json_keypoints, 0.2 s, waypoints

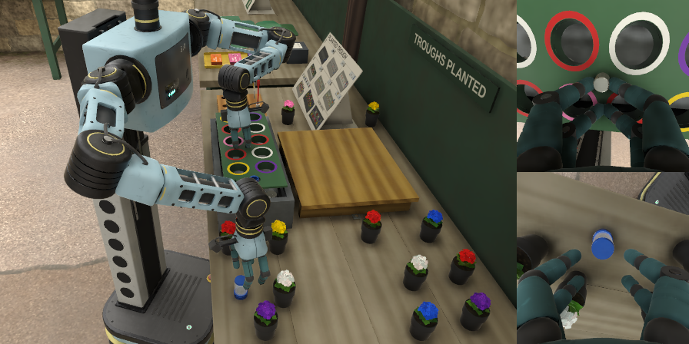R 425 -329 74, 0 0 -100, -63 78 0, 48, tips 19 -33 131, 19 32 131, -19 32 131, -19 -32 131. L 275 80 157, 5 12 -99, 43 -90 -9, 11, tips 19 12 130, 19 -15 131, -19 -4 131, -19 6 131. Base. Camera 620 -992 862, -21 78 -59, 96 28 2
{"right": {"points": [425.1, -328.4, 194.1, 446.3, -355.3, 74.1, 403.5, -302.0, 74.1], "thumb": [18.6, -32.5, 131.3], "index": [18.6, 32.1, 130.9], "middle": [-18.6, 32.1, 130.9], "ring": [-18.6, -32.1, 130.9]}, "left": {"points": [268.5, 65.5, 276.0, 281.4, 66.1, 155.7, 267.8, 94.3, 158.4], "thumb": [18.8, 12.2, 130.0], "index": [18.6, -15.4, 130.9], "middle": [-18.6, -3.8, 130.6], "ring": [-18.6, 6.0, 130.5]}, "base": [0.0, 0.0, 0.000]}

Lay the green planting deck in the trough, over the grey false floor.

{"right": {"points": [425.5, -329.4, 193.9, 446.5, -355.7, 73.7, 403.9, -301.7, 74.1], "thumb": [18.6, -32.8, 131.3], "index": [18.6, 32.6, 131.6], "middle": [-18.6, 32.6, 131.6], "ring": [-18.6, -32.6, 131.6]}, "left": {"points": [267.9, 65.9, 271.7, 278.7, 71.1, 151.9, 270.1, 89.1, 153.6], "thumb": [19.0, -5.8, 121.0], "index": [17.6, 16.5, 111.0], "middle": [-18.6, 25.0, 110.7], "ring": [-18.6, -21.8, 111.7]}, "base": [0.0, -0.3, 0.000]}
